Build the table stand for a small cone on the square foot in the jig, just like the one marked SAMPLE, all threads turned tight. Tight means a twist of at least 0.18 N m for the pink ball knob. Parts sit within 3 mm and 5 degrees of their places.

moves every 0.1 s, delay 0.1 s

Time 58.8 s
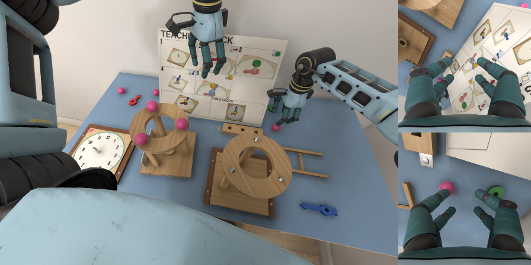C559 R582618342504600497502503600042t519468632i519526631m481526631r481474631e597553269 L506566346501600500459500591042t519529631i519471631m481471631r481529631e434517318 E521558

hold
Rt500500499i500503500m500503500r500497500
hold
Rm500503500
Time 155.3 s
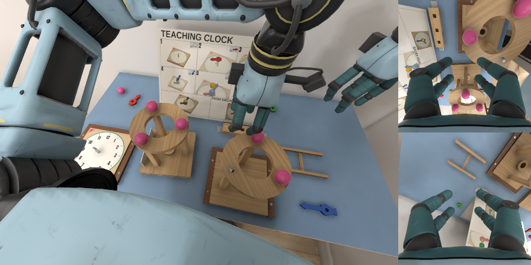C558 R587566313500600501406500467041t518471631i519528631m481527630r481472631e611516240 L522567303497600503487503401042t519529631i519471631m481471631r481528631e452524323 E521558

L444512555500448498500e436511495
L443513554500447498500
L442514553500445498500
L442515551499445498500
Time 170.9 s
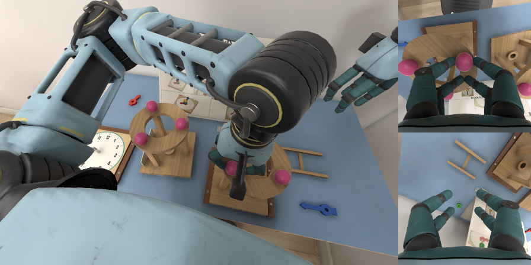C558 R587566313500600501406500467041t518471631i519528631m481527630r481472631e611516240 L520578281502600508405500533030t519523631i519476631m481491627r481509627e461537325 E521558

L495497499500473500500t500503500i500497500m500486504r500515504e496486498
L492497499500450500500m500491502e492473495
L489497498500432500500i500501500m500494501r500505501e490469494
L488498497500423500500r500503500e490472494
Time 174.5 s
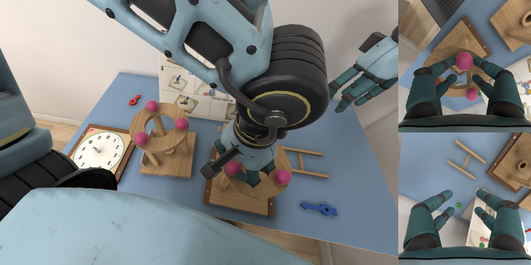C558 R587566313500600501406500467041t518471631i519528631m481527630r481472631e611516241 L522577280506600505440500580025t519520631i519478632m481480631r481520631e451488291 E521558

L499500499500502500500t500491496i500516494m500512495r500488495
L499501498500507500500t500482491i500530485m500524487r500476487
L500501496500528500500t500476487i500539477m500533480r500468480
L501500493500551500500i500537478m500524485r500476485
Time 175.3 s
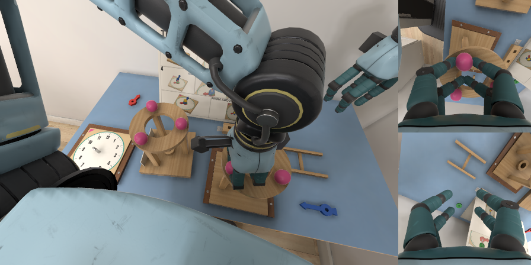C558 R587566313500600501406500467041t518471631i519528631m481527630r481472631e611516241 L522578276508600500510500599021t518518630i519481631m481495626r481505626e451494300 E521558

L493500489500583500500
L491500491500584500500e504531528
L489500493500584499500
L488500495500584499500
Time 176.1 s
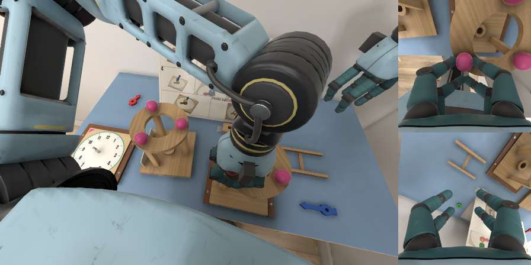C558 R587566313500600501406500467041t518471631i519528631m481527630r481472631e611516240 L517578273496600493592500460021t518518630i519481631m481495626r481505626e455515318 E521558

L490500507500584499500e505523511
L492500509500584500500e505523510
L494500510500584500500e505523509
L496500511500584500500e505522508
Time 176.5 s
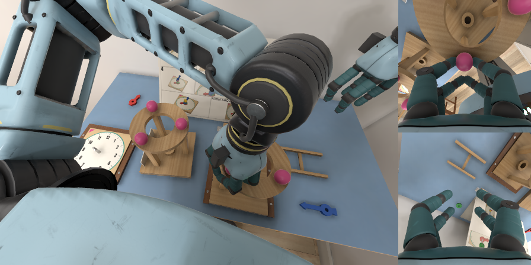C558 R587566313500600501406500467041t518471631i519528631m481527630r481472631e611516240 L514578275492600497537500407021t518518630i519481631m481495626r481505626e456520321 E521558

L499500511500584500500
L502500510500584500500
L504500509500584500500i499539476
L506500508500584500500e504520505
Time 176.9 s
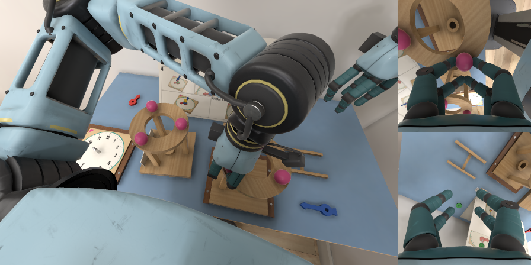C558 R587566313500600501406500467041t518471631i519528631m481527630r481472631e611516240 L514578279493600504451500413021t518518630i519481631m481495626r481505626e458527323 E521558

L508500506500584500500e504518504
L509500504500580500500t500480492i499531484m500517490r500483490
L507500502501559500500t500493498i500511496m500506497r500494497
L504499501t500501500i500499500m500499500r500501500
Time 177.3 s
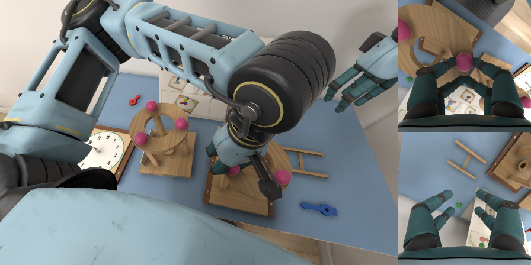C558 R587566313500600501406500467041t518471631i519528631m481527630r481472631e611516240 L517578281498600508402500481021t518518630i519480631m481495626r481505626e459533324 E521558

Lt500503500i500497500m500497500r500503500
L499499500t500505500i500496500m500495500r500505500
L499499500500500500500t500509500i500493500m500486503r500514503e497496500
L498498499500493500500t500507501m500484504r500516504e496488498
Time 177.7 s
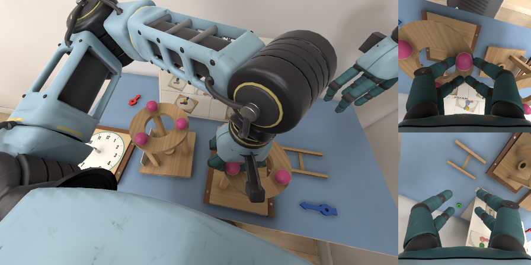C558 R587566313500600501406500467041t518471631i519528631m481527630r481472631e611516240 L518578281500600509400500501030t518522631i519477631m481491626r481509626e460534325 E521558

L495498498500473500500t500503501i500497500m500486504r500514504e494479496
L492498497500450500500m500491502r500509502e493477495
L490498495499432500500t500499500m500495501r500505501e493477494
L490499493499423500500m500497501r500503501e493480494
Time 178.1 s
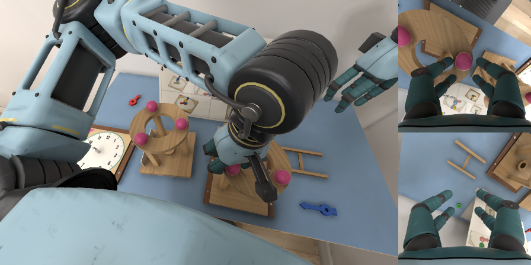C558 R587566313500600501406500467041t518471631i519528631m481527630r481472631e611516241 L517577281498600508404500471039t518527631i519472631m481476630r481524630e459530324 E521558

L491499492500420500500e494480494
L493499490500418500500e494481494
L495499489500418500500m500499500r500501500e494480493
L497499488500418500500e495486495
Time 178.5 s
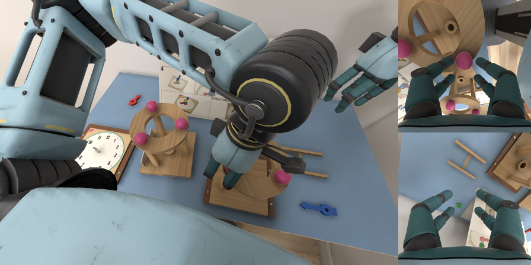C558 R587566313500600501406500467041t518471631i519528631m481527630r481472631e611516240 L514577278492600503468500405038t518527631i519472631m481474631r481526631e457522321 E521558

L500499488500418500500e495486494
L502500488500418500500e495485493
L505500489500418500500e494481491
L506500490499418500500e494478489
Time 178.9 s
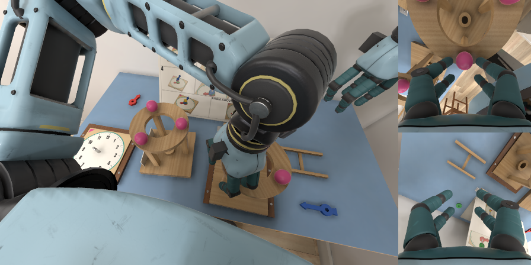C558 R587566313500600501406500467041t518471631i519528631m481527630r481472631e611516240 L514577275493600497542500409038t518527631i519472631m481473631r481527631e456518320 E521558

L508499492499418500500e493476487
L509499495500418500500
L510499497500418500500
L511499500500418500500
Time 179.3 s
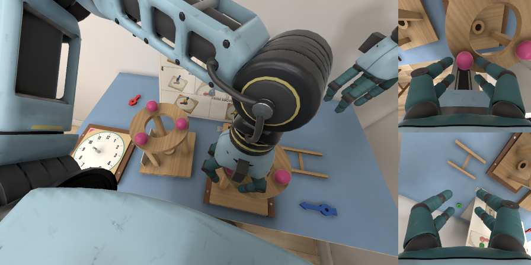C558 R587566313500600501406500467041t518471631i519528631m481527630r481472631e611516241 L517577273497600492596501474038t518527631i519472631m481473631r481527631e454511316 E521558

L511499502500418499500
L510499504500418499500e494470474
L508499506500418499500e495469470
L506499508500418500500e496468467
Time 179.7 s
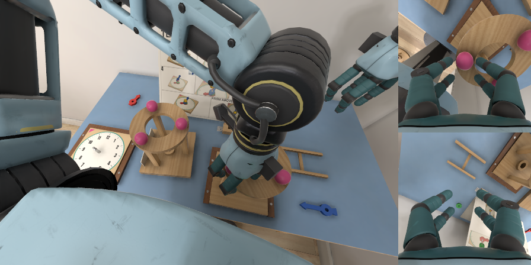C558 R587566313500600501406500467041t518471631i519528631m481527630r481472631e611516241 L521577274505600494576500565038t518527631i519472631m481473631r481527631e452500307 E521558

L504499510500417499500e497470465
L502499511500417500500e499471462
L500499512500418499500e500474462
L497499511500418499500e501480469
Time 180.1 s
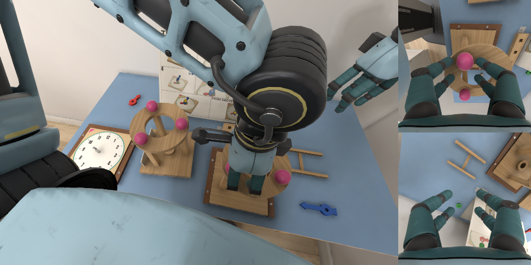C558 R587566313500600501406500467041t518471631i519528631m481527630r481472631e611516241 L523577277508600500498500600038t518527631i519472631m481473631r481527631e451491296 E521558

L495500510500418499500e502484472
L493501509500422500500
L494501506500442500500
L496500503500466500500
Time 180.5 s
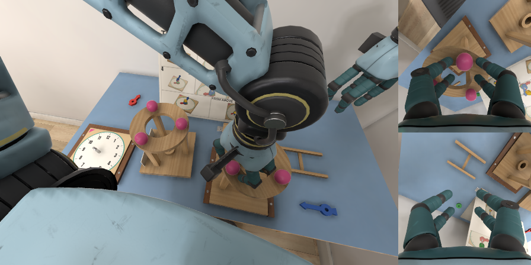C558 R587566313500600501406500467041t518471631i519528631m481527630r481472631e611516241 L521577280505600506426500567038t518527631i519472631m481473631r481527631e452486287 E521558

hold
hold
hold
hold
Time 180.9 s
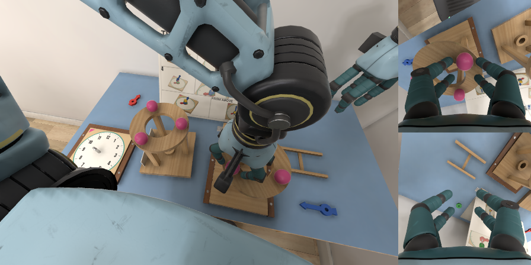C558 R587566313500600501406500467041t518471631i519528631m481527630r481472631e611516241 L521577281504600507418500557038t518527631i519472631m481473631r481527631e452485285 E521558

L499500500t500494500i500507500m500506500r500494500
L499501500t500488500i500513500m500512500r500488500
Lt500487500i500513500m500512500r500488500
L499501500500501499500t500498500i500503500m500503500r500497500
L499501500500502499500t500491496i500516493m500512495r500488495
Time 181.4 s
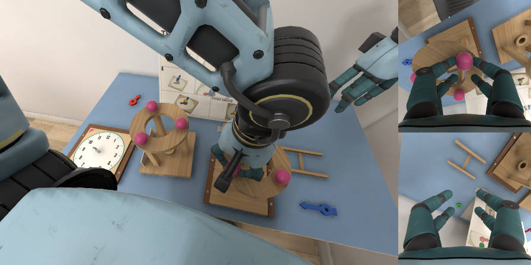C558 R587566313500600501406500467041t518471631i519528631m481527630r481472631e611516241 L521578281504600507418500557024t518519632i519479632m481482631r481518631e452485286 E521558

L499501499500507500500t500482491i500530484m500524487r500476487
L501500497500527500500t500475487i500538477m500532480r500468480
L504500494500549500500i500537478m500523485r500477485
L504500491500567500500t500474487i500540477m500522486r500478486
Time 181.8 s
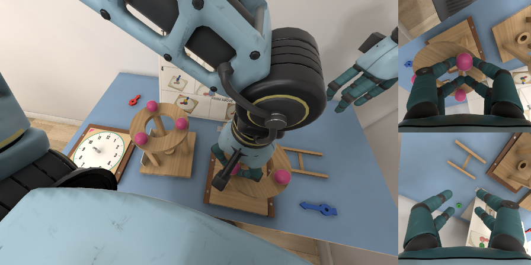C558 R587566313500600501406500467041t518471631i519528631m481527630r481472631e611516241 L521578281505600506423500564022t518518631i519480631m481495625r481505626e452486287 E521558

L504500489500576500500
L502499488501579499500
L500499488500580499500
L497500488500581499500
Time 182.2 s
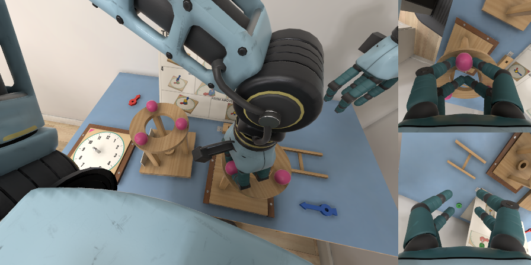C558 R587566313500600501406500467041t518471631i519528631m481527630r481472631e611516240 L523578277508600500496500600021t518518630i519480631m481495626r481505626e451495302 E521558

L495500489500581500500
L492500490501581499500e503530528
L490500491501581499500
L489500493500581499500
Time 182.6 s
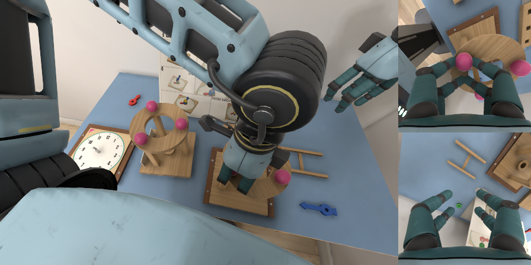C558 R587566313500600501406500467041t518471631i519528631m481527630r481472631e611516240 L522578274506600495566500575021t518518630i519480631m481495626r481505626e452502309 E521558

L488500495500581500500
L487500498500581500500
L487500501500581500500e505526516
L487500503500581500500
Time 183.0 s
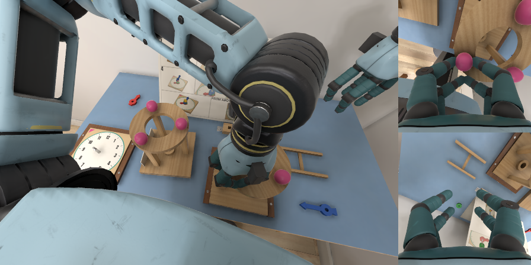C558 R587566313500600501406500467041t518471631i519528631m481527630r481472631e611516240 L518578273500600492600500500021t518518630i519480631m481495626r481505626e454511316 E521558

L488500505501581500500
L490500507501581499500
L492500509500581500500
L494500510500581500500e504522509
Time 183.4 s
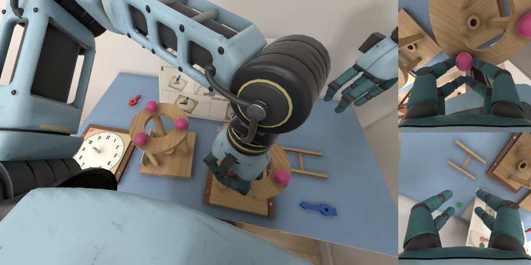C558 R587566313500600501406500467041t518471631i519528631m481527630r481472631e611516241 L515578274494600495565500424021t518518630i519480631m481495626r481505626e456519320 E521558

L496500511500581500500e504520507
L499500511500581500500e504519506
L501500511500581500500e504519506
L504500510501581500500e505518505
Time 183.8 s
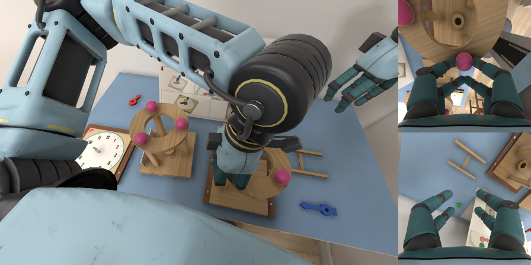C558 R587566313500600501406500467041t518471631i519528631m481527630r481472631e611516240 L514578278492600501485500401021t518518630i519480631m481495626r481505626e457525323 E521558

L506500509501581500500
L508500507501581500500
L508500505500577500500t500480492i500532484m500517490r500483490
L506500502500557500500t500493498i500512496m500506497r500494497
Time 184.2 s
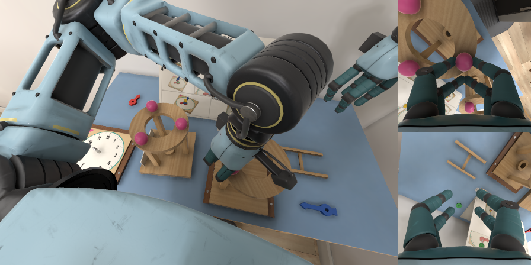C558 R587566313500600501406500467041t518471631i519528631m481527630r481472631e611516240 L516578281496600507415500447021t518518630i519480631m481495626r481505626e459531324 E521558

L503499501t500501500i500499500m500499500r500501500
Lt500503500i500497500m500497500r500503500
Lt500505500i500496500m500495500r500505500
L499498499500500500500t500509500i500493500m500486503r500514503
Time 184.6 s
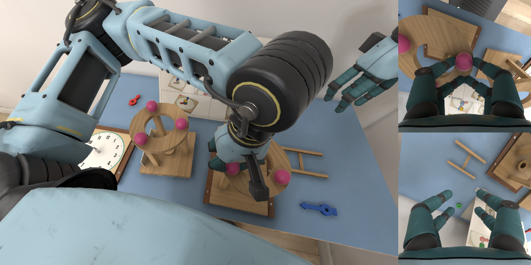C558 R587566313500600501406500467041t518471631i519528631m481527630r481472631e611516240 L518578281500600508400500492026t518520631i519478631m481493626r481507626e460534325 E521558

L498498499500493500500t500506500m500484504r500516504
L495498498500473500500i500497500m500486504r500514504
L492499497500450500500m500491502r500509502e495487498
L491499495500432500500i500501499m500495501r500505501e496483496
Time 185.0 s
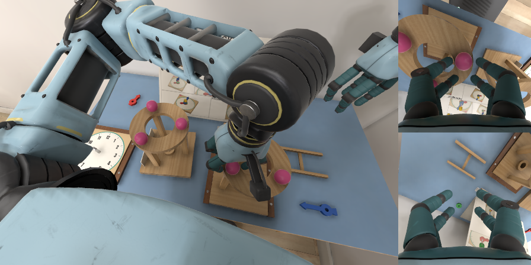C558 R587566313500600501406500467041t518471631i519528631m481527630r481472631e611516240 L517578281499600508401500486039t518527631i519472631m481479630r481521630e460534325 E521558

L490499492500423500500i500501500m500497501r500503501e494481496
L492499491500420500500m500498501e495481495
L493499489499418500500e493481495
L496499489499418500500m500499500r500501500
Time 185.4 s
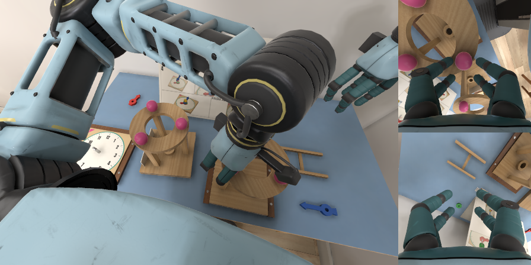C558 R587566313500600501406500467041t518471631i519528631m481527630r481472631e611516240 L515577279493600505445501416038t518527631i519473631m481474631r481526631e458527323 E521558

L498499488499418500500
L501499488500418500500
L503499488500418500500e494479492
L505500489500418500500e494477490
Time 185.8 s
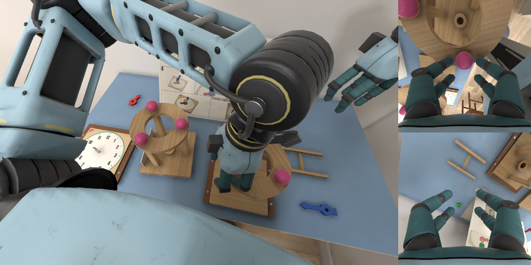C558 R587566313500600501406500467041t518471631i519528631m481527630r481472631e611516240 L514577276492600499518500402038t518527631i519473631m481473631r481527631e457523322 E521558

L507500491499418500500e493476489
L509499493499418500500e493476488
L510499496499418500500e493475486
L511499498499418500500
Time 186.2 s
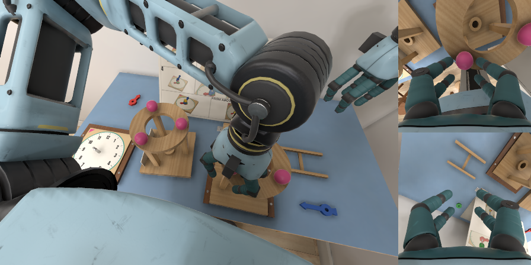C558 R587566313500600501406500467041t518471631i519528631m481527630r481472631e611516241 L516578273496600493587500450038t518527631i519473631m481473631r481527631e455515318 E521558

L510499500500418500500
L510499503500418500500
L509499505500418500500
L508499507500418499500e494470474
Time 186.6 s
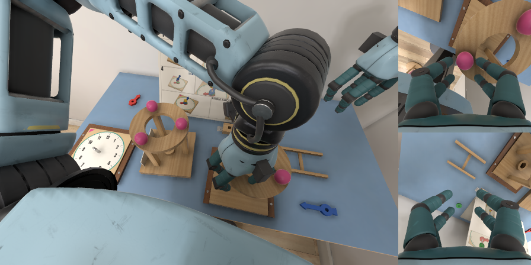C558 R587566313500600501406500467041t518471631i519528631m481527630r481472631e611516241 L520577273502600493594500534038t518527631i519473631m481473631r481527631e453507313 E521558

L506499509500418499500e495468470
L503499510500418499500e496468467
L501499511500417500500e497469465
L498499511499417500500e499471462
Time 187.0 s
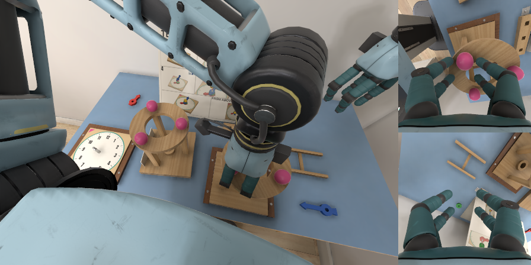C558 R587566313500600501406500467041t518471631i519528631m481527630r481472631e611516241 L522577276508600498524500597038t518527631i519473631m481473631r481527631e451495302 E521558

L496500511499418500500
L494500510500418500500
L493501508500422500500
L494500506501442500500
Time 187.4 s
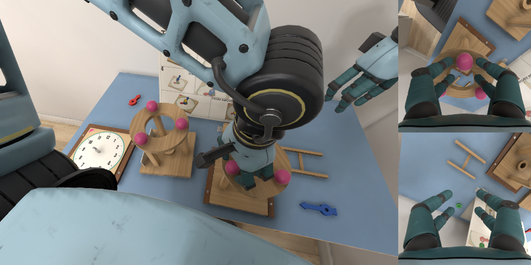C558 R587566313500600501406500467041t518471631i519528631m481527630r481472631e611516241 L522578280506600504441500581038t518527631i519473631m481473631r481527631e451487290 E521558

L496500503501466499500
hold
L498500500500495500500
hold
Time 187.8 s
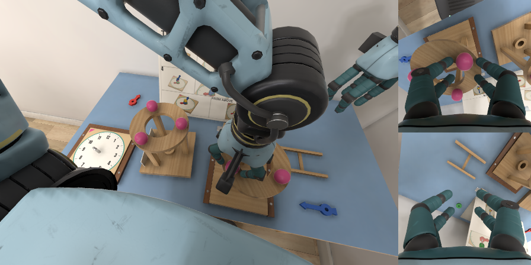C558 R587566313500600501406500467041t518471631i519528631m481527630r481472631e611516241 L520578281504600507415500552038t518527631i519473631m481473631r481527631e452485285 E521558

hold
L499500500t500495501i500507500m500506500r500494500
L499501500500501500500t500489501i500513500m500512500r500488500
Lt500489500i500513500m500512500r500488500
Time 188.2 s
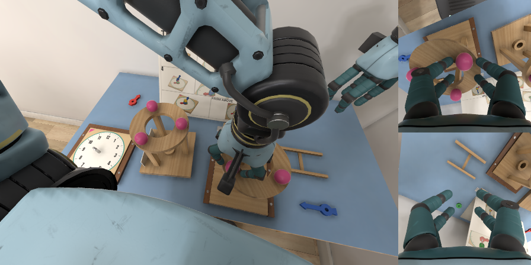C558 R587566313500600501406500467041t518471631i519528631m481527630r481472631e611516241 L520578281504600507414500551036t518526631i519474631m481474631r481526631e452485285 E521558

Lt500496500i500503500m500503500r500497500
L499500500500502500500t500494497i500512495m500508496r500492496
L500501499500507500500t500485492i500527486m500521489r500479489
L502500497500527500500t500476487i500539476m500532480r500467480
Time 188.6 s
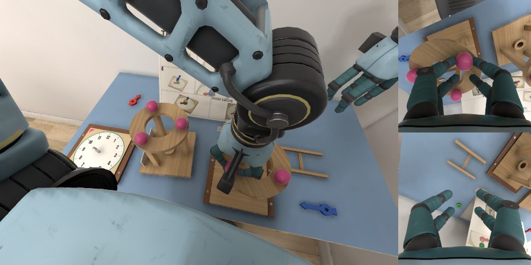C558 R587566313500600501406500467041t518471631i519528631m481527630r481472631e611516241 L520578281504600507414500552024t518519632i519479632m481483631r481517631e452485285 E521558

L504500495500550499500i500537478m500526484r500474484
L505499492500568499500t500474488i500539477m500521487r500479487
L504499490500577499500r500479487
L502499489501580499500
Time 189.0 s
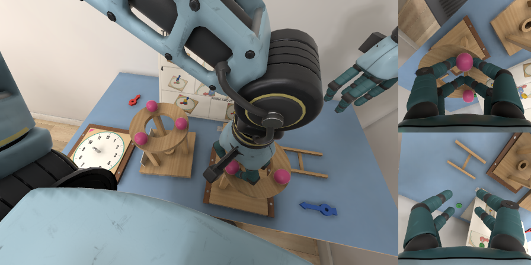C558 R587566313500600501406500467041t518471631i519528631m481527630r481472631e611516241 L522578280506600504441500581021t518518630i519481631m481495625r481505625e451488292 E521558

L500499488501581499500
L498499488501582500500
L495499489500582500500
L493499490500582500500
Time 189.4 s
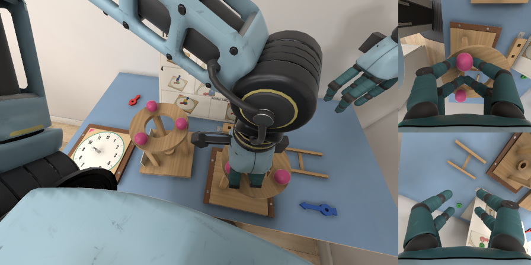C558 R587566313500600501406500467041t518471631i519528631m481527630r481472631e611516240 L522578276508600498522500597021t518518630i519481631m481495626r481505626e451497304 E521558

L491499491500582499500e503531527
L489499493500582499500e504529523
L488499495500582499500e505528520
L487500497501582500500e505528519
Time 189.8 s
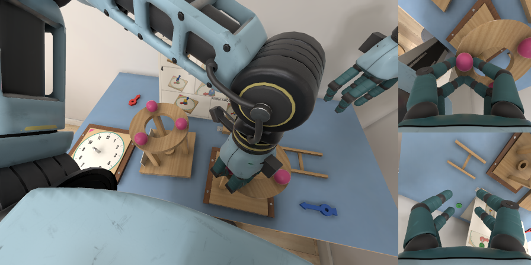C558 R587566313500600501406500467041t518471631i519528631m481527630r481472631e611516240 L520578273504600493589500546021t518518630i519481631m481495626r481505626e453507313 E521558

L487500500501581500500e506527516
L488500502501582500500e506526514
L489499505500582500500e505525513
L490499507500582500500e505524512
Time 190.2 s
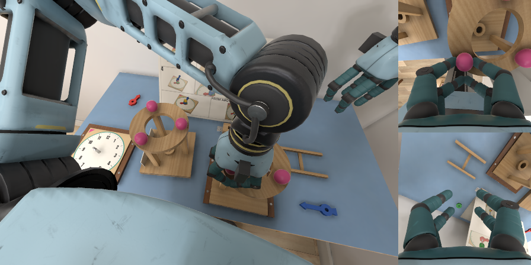C558 R587566313500600501406500467041t518471631i519528631m481527630r481472631e611516240 L517578273497600493592500462021t518518630i519481631m481495626r481505626e455515318 E521558

L492500508500582500500e505523511
L494500510500582500500e505522509
L496500511500582500500
L498500511500582500500
